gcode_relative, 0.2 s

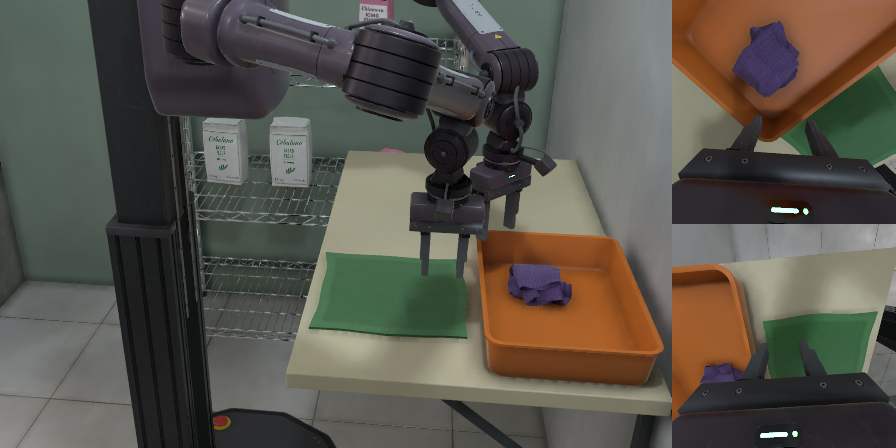R 410 -128 906, 0 0 -100, -100 -1 0, 44. L 506 52 893, 1 0 -100, -72 -70 0, 62. Base. Camera 371 -1217 1531, -11 89 -45, 99 12 0

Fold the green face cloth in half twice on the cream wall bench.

T1 G91 G1 X1.3 Y0.8 Z-5.1 A0.1 B-0.4 C-0.5 S43.8
T2 G91 G1 X-21.3 Y9.0 Z-1.1 A-0.1 B0.3 C-11.0 S57.3
